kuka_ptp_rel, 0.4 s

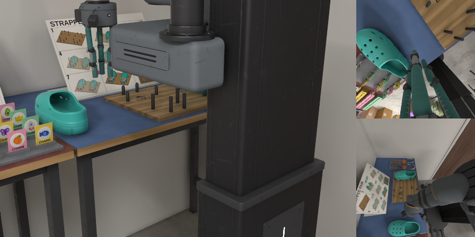R joints 6 0 39 118 -7 26 -12, 546 -51 149, 0 0 -100, 0 -100 0, 34. Torso joints 869. Base. Camera -588 657 449, 71 -63 -32, -66 -75 0

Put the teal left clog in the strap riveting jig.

PTP_REL {A1 -10.20, A2 -2.62, A3 1.03, A4 -2.78, A5 -0.71, A6 2.19, A7 13.39}
